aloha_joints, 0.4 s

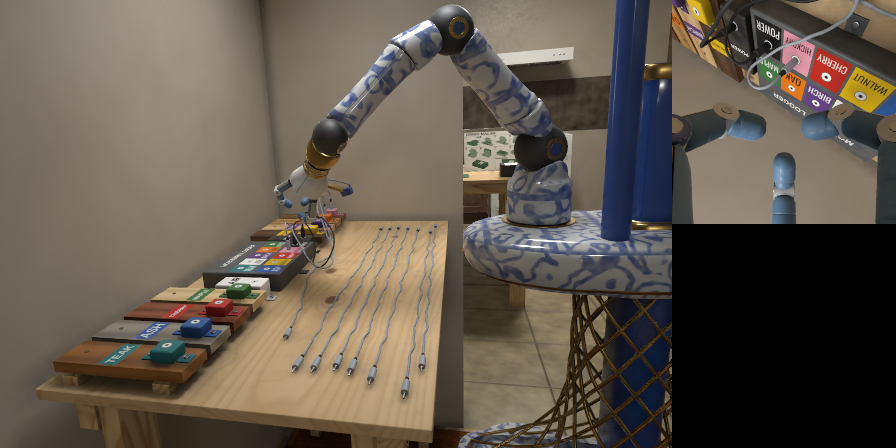R joints -29 35 -5 99 -60 45 -4, 626 77 171, 51 -49 -71, 39 86 -32, 30, tips 0 -23 133, 20 11 133, -20 12 133. Torso joints 580. Base. Camera 244 1155 395, 25 -94 -23, -97 -24 -6
[-0.500, 0.609, -0.095, 1.726, -1.052, 0.790, -0.076, 0.21, 0.000, -0.023, 0.133, 0.020, 0.011, 0.133, -0.020, 0.012, 0.133, 0.580, 0.000, 0.000, 0.000]

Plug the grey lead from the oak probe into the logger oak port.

[-0.422, 0.641, 0.082, 1.554, -0.661, 0.891, -0.185, 0.21, 0.000, -0.023, 0.133, 0.019, 0.011, 0.133, -0.019, 0.011, 0.133, 0.580, 0.000, 0.000, 0.000]
